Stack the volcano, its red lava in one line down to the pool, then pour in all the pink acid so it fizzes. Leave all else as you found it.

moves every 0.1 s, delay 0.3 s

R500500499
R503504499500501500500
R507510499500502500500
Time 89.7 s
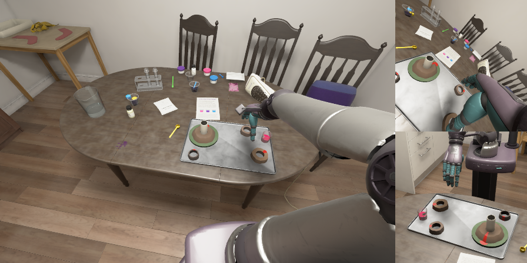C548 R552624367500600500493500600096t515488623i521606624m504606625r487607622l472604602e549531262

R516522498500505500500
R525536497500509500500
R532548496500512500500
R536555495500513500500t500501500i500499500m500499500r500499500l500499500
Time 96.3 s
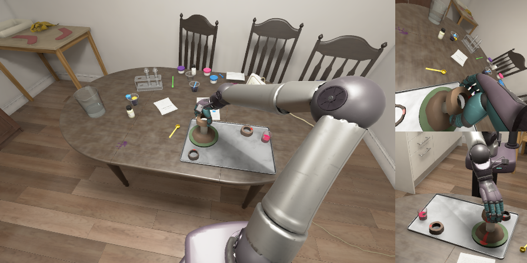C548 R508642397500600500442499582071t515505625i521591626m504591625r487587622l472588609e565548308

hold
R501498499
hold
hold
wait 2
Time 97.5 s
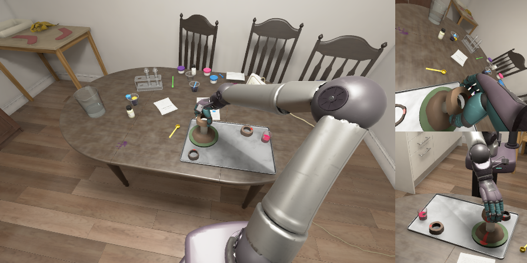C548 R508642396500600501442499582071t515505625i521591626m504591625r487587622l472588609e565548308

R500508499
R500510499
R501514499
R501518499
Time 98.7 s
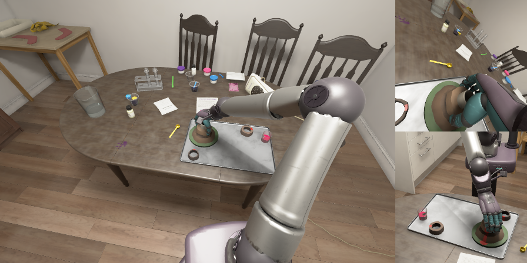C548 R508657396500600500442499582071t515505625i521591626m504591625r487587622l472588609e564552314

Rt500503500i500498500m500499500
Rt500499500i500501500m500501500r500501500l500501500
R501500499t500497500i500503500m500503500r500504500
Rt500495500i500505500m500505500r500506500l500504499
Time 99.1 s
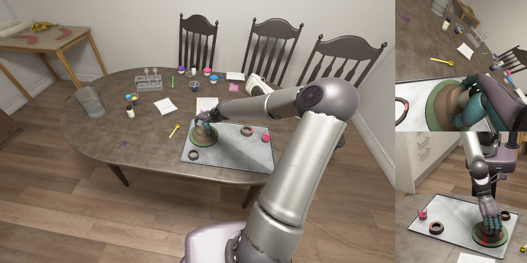C548 R508660396500600501442499582072t515505625i521591626m504591625r487587622l472588609e564554316

Rt500490500i500506501m500508500r500513500l500510496
Rt500492500i500505500m500506500r500510500
Rl500507497
Rr500502500
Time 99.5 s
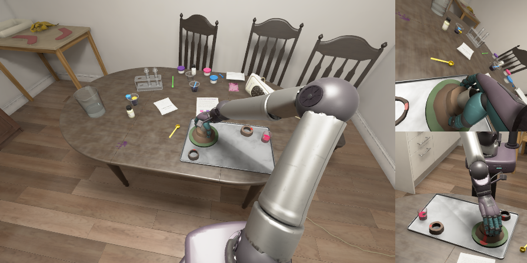C548 R508660396500600501442499582081t515500625i521596626m504596626r487592622l472592608e564554316

Ri500503499
hold
Ri500505498
hold
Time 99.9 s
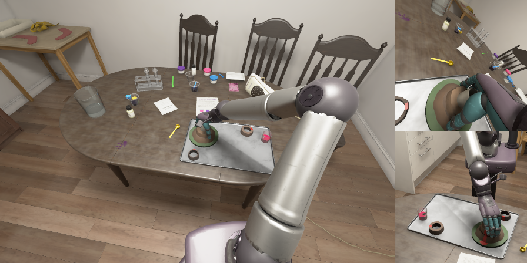C548 R508660396500600501442499582090t515493625i521596627m504600626r487601622l472600605e564554316

hold
R500491499
R501483499
R507477500
R516476501e517498487
R533483504e528504488
R547490506t500505500i500503499m500495500r500495500l500496502e537510488
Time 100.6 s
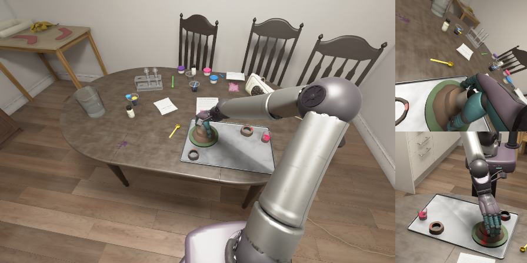C548 R508657395500600501442499582090t515493625i521596627m504600626r487601622l472600605e564553315

R559496507500501500500t500510500i500496499m500490500r500490500e543515488
R564499507m500496500r500496500l500496502
R567499508t500502499i500496498m500495500r500496500l500496502
R567499508t499500500i500506499m500499500r500497500
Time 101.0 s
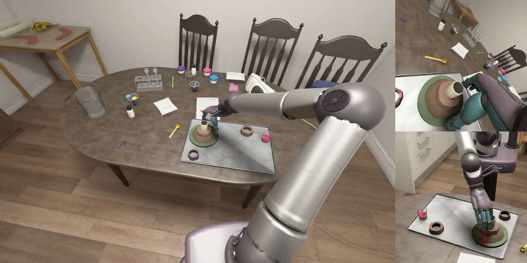C548 R519652397500600501442499582085t515496625i521596627m504597626r487598622l472598606e571553311

R567499508500501500500t500506500i500503500m500495500l500497501
R566499508t500503500i500499500m500500499
R563500507t500507500i500493500m500499500
R557501506t500498500i500498500
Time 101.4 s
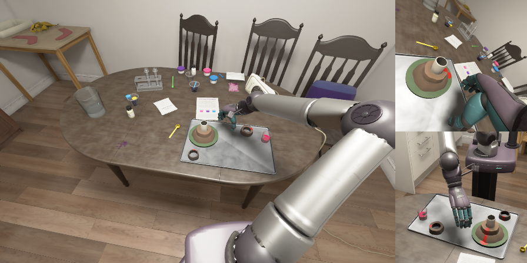C548 R540652400500600501443499582077t515502624i521595626m504592626r487591622l472593608e585559306

R543503504i500499499
R528504503
R513504501i500499500
R505502500
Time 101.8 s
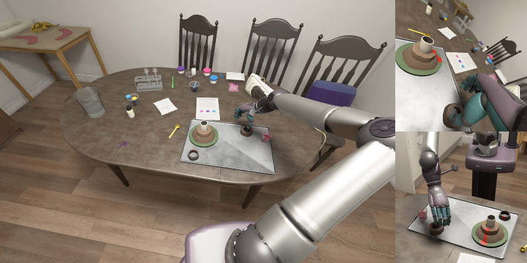C548 R560652402500600500444499583070t515506625i521591626m504590625r487591622l472592608e596566302

hold
hold
hold
hold
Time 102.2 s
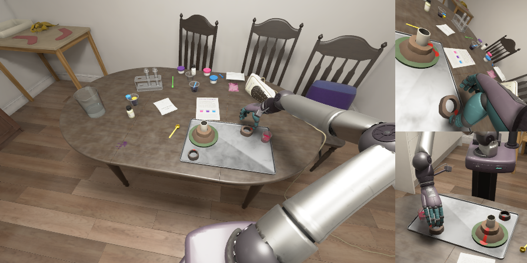C548 R565654403500600500444500583071t515504625i521590626m504590626r487591622l472592608e599570301

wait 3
R499499499
hold
hold
R499503499
R499508499
R499516498499500499500
R499523498
R499527498
R499528498
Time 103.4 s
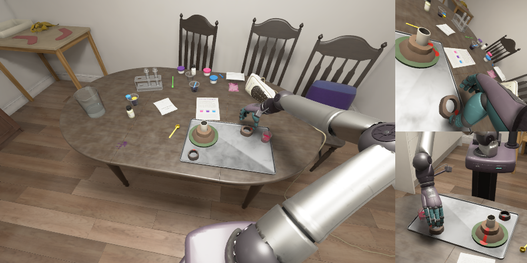C548 R565655403500600500444500583071t515504625i521590626m504590626r487591622l472592608e599570301

R499521498
R500513498t500505500i500495500m500494500r500495500l500493501
Rt500511500i500489500m500488500r500489500l500485501
R500503499t500511500i500490500m500488500r500489500l500486501
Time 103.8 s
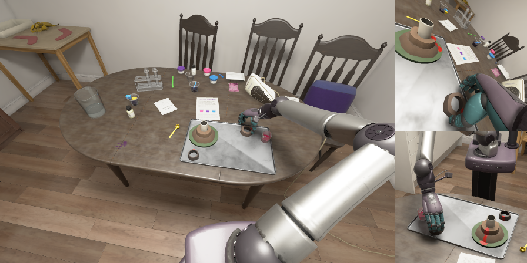C548 R565663403501600499444501583071t515504625i521590626m504590626r487591622l472592608e599573304

Rt500510500i500489500m500489500r500489500l500495500
Rt500502500i500501500m500499500r500497500l500501500
Rt500509500i500501500m500499499
Rt500515498i500498499m500498498
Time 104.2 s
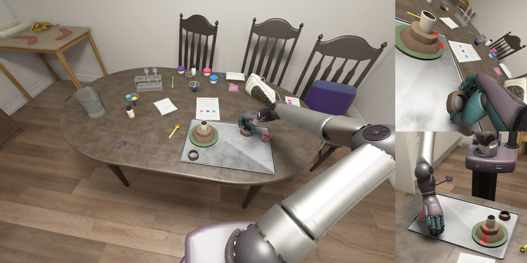C548 R565666402501600500444501583056t515510625i521581626m504582626r487581622l472578609e600574305

Ri500496499m500496498
Rt500514498i500492499m501491499r500497500l501498500
R497496498500499500500m501490499
R492489498500496500500e500500499
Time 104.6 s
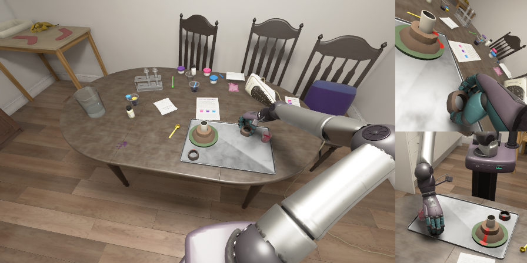C548 R565666402501600500444501583055t515512625i521581626m504583625r487578622l472579609e600574305

R482476497500491500500t500514499r500498499l500499500e499497498
R472461496500485500500e497494498
R462448495500479500500e494491500
R455440494500475500500e491491503
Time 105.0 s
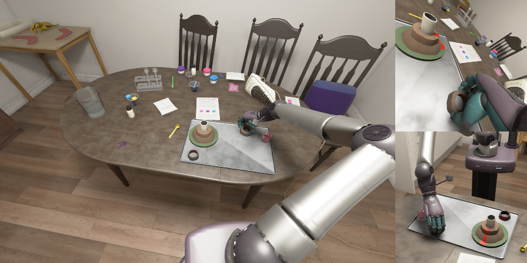C548 R564665402501600500442501581054t515512624i521580625m504582625r487576622l473577609e600574305

R451441494500473500500e489493508
R450450493499473500500e488498514
R450464493499472501500
R450479493499472501500
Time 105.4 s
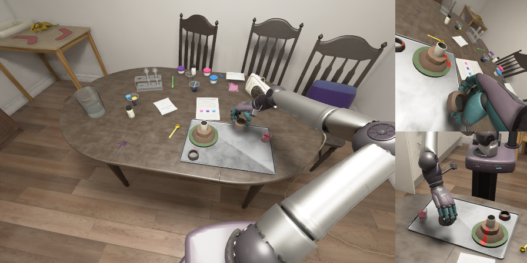C548 R552649401501600500425501566054t515511624i521579625m504582625r487575621l473577609e598572304

R450490492500472501500
R450496492500472501500
R450498492500472500500
R450499493500473500500
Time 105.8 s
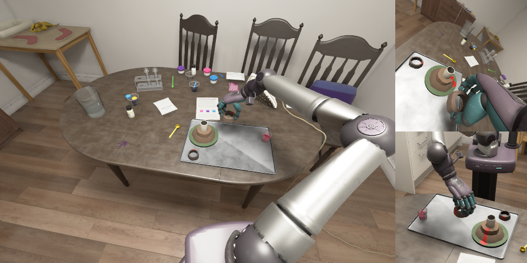C548 R536637399501600499408501539054t515511624i521579625m504582625r487575621l473577609e594572309

R453500493500474500500
R458500494500477501500
R468502495500482501500
R479504496500488501500
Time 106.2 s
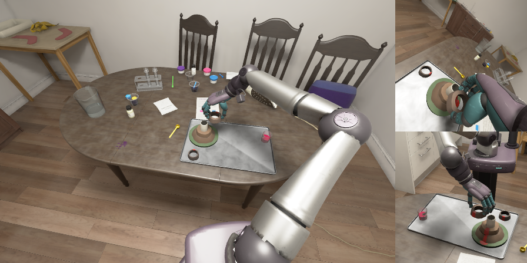C548 R519637399501600500400501509054t515511624i521579625m504582625r487575621l473577609e589576321

R490506498500494500500
R496508498
R499506499
R500504499
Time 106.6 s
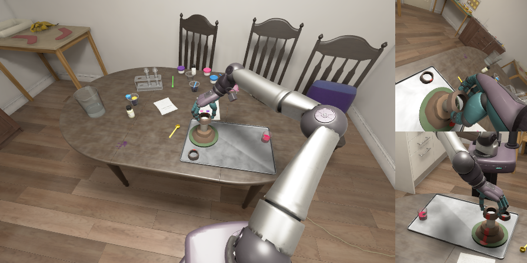C548 R509638397500600499401500489054t515511624i521579625m504582625r487575621l473577609e582579329

hold
hold
hold
hold
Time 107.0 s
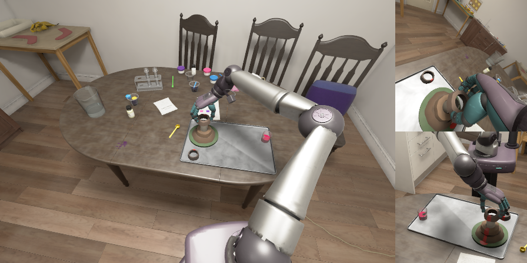C548 R508640397500600499401500487054t515511624i521579625m504582625r487575621l473577609e582581330

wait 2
R501501498
R501502497
R501504497
R501506498
R501508499
R501509499e503509503
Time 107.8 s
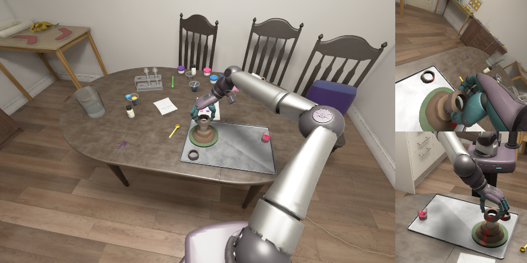C548 R509640397500600499401500488054t515511624i521579625m504582625r487575621l473577609e582581330

R500513499e503510503
R500517499
R500520499
R500521499
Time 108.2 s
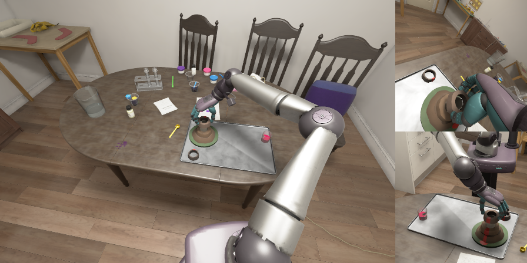C548 R509643397500600499401500488054t515511624i521579625m504582625r487575621l473577609e583582330

R500517499
R500512499
R500507499
R500504499t500512499i499495500m500494499r501500500
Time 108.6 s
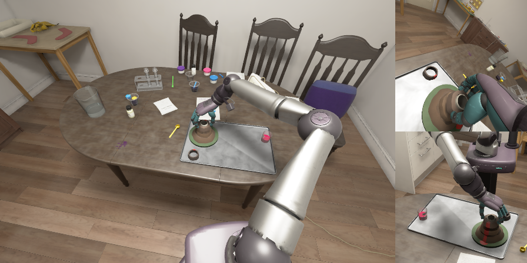C548 R509650397500600499401500488054t515511624i521579625m504582625r487575621l473577609e583585331

Rt500504500i500498500m500498500r501500500
Rt500499500i500501500m500501500r500501500l500501500
Rt500497500i500503500m500503500r499503500l500504500
Rt500495500i500505500m500505500r499505500l500505500
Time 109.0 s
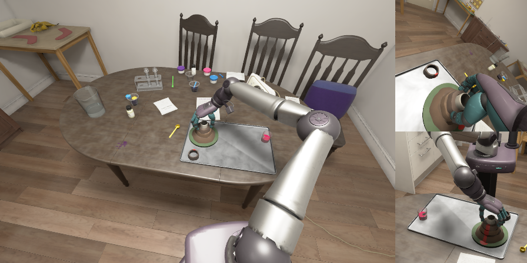C548 R509652397500600499401500488054t515511624i521579626m504582625r488576621l473577609e584586331

Rt500487500i500514500m500513500r500516501l500515498
Rt500490500m500509500r500516500
Rt500495500
hold
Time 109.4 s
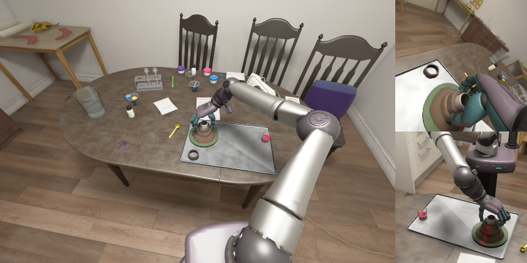C548 R509653397500600499401500488064t515507625i521584626m504587626r487580621l472582609e584587332

hold
R499492497
R498486493500502500500
R492483481500506500500
R486487466500512500500
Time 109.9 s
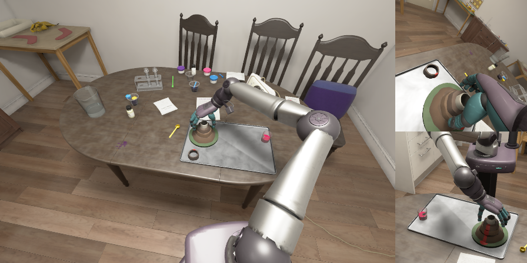C548 R509653397500600499401500488081t515499625i522595626m504594625r487594621l472593607e584587332

R479494449500518500500
R475501438501522500500t500504500i499495500m500494500r501494500l500494502
R474511435501523500500t500501500i499500500m501500500r501495500l500498501e504457463
R475519439500521501500t500506500i500497500m500499499r500495500l500499501e495461470
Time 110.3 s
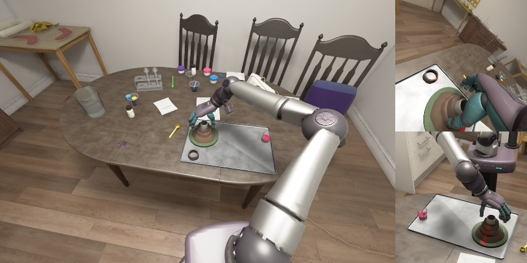C548 R507648392500600499400500493081t515499625i522595626m504594625r487594621l472593607e585581328

R482520453500516501500t500503500i500496500m500495500r500495500l500497500e492471480
R489516469500511501500t500503500i500496500m500495500
R494508484t500503500i500496500m500495501l500497500
Ri500496500m500496500
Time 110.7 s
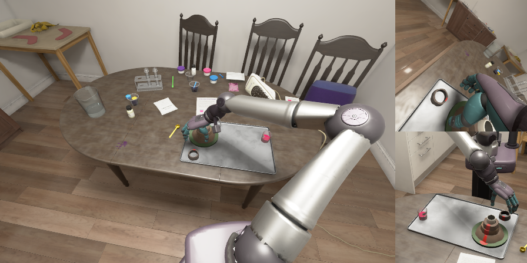C548 R498651371501600500402501518076t515502625i521593626m504593625r488589621l472591609e587567314

Rt500503500i500496500
R500500499t500503500
Rt500504500i500498500m500498500
Rt500502500i500499500m499500500
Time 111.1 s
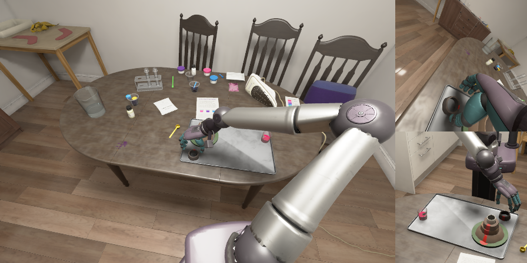C548 R495655363500600500404500527065t515506625i521587626m504586626r488585621l473583611e584562311

Rt500504500i500497500m500499500
Rt500499500i500501500m500501500
Rt500499500i500501500
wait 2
R500503499
R500508499
R500516499
R500523499
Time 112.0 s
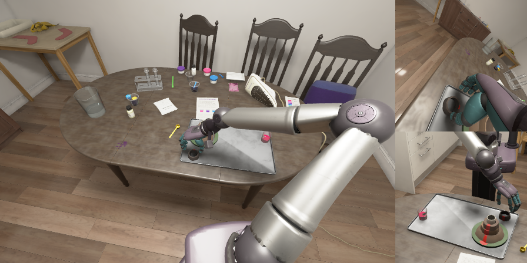C548 R495655363500600500404500527060t515510625i521584626m504584625r488585621l473583611e584562311

R501528500
R501527500
R500521499
R500513499t500505500i500495500m500494500r500494500l499502498
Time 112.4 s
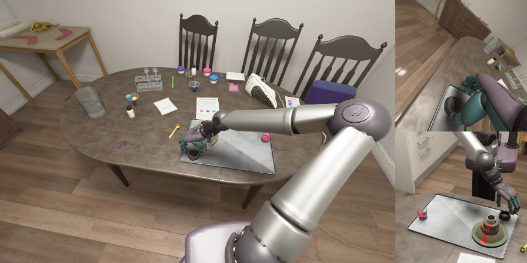C548 R495660363500600500404500527060t515510625i521584626m504584625r488585621l473583611e584564313

R500506499t500511500i500489500m500488500r500488500l499495498
Rt500511500i500488500m500488500r500488500
R501501500t500506500i500488500m500492500r500489500l500490499
Rt500504499i500501500m500499499r500498500l500495500
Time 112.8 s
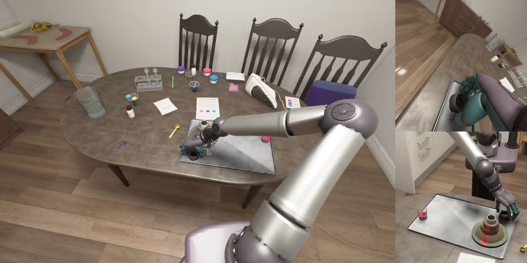C548 R495667363500600500404500527058t515510625i521583626m504583625r488584621l473584611e583567317

Rt500511498i500501499m500499499
Rt500516497i500498498m501498498
R500500499t500513498i500496499m501496499
Rt500514498i500492499m501491499r500497500l500498500
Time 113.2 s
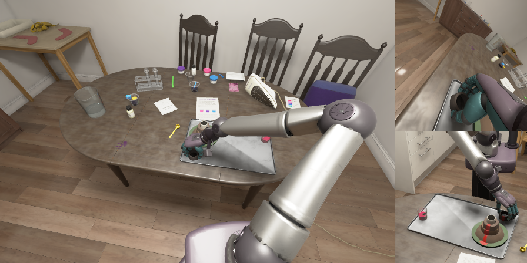C548 R495668363500600500404500527046t515514625i521573626m504576626r488570621l472574609e583568317

R500496499t500513498
R500490499
R501478501t500514498
R502464505
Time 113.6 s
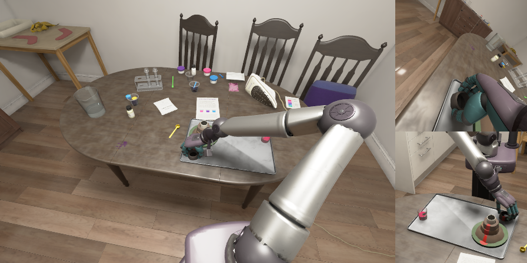C548 R495668364500600500404500527044t516517624i521575625m504579625r488572621l472574609e583568317

R506451513500501500500
R510442524500502500500
R514443535500503500500
R518449544500503500500
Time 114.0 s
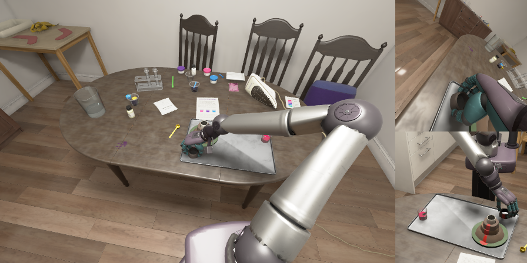C548 R496663364500600500404500527044t515517624i521574625m504578626r488571622l472572609e584565315

R520462549500503500500
R521477551500503500500
R519489548500503500500
R517496542500503500500e498518520
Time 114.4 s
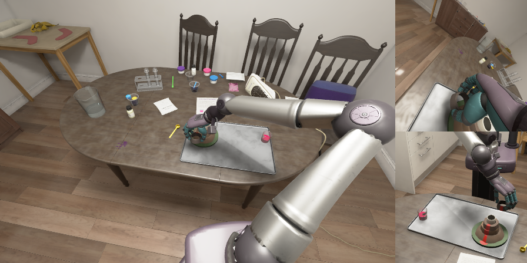C548 R499645374500600500405500530044t515516624i521574625m504578626r488571622l472572609e585562310

R513500532
R508504520
R505507510
R502508503
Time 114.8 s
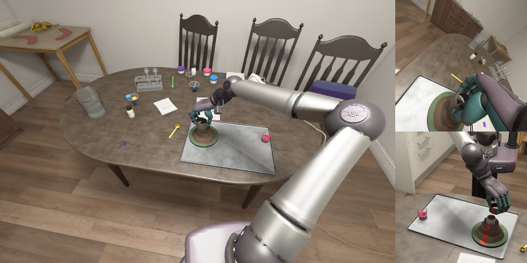C548 R506639390500600500406500533044t515516624i521574625m504578626r488571622l472572609e584566315

R501506500
R500504499
hold
hold
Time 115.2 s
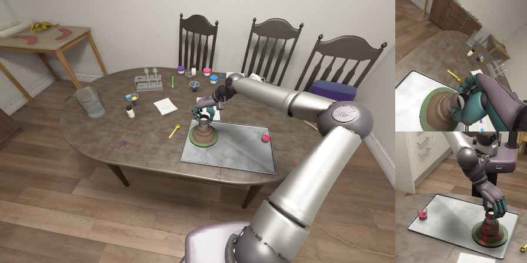C548 R508641397500600500406500534044t515516624i521574625m504578626r488571622l472572609e584570320

hold
hold
hold
hold
R500500499
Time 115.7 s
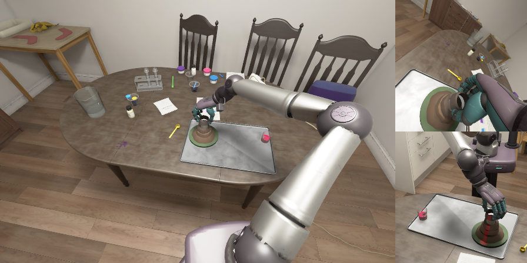C548 R508642395500600500406500534044t515516624i521574625m504578626r488571622l472572609e584570319

R500501499
R500503499
R500505499
R501507499
R501509499
R501511499
R500512499t501515498i499494499m500492498r500498499
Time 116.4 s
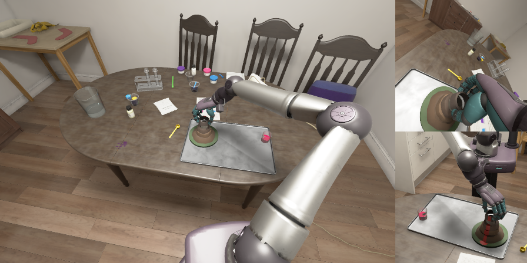C548 R508643395500600500406500534044t515516624i521574625m504578626r488571622l472572609e584571319

R500511499
R500508499
R500505499
Rt500511498i499496499m500494498r501500500
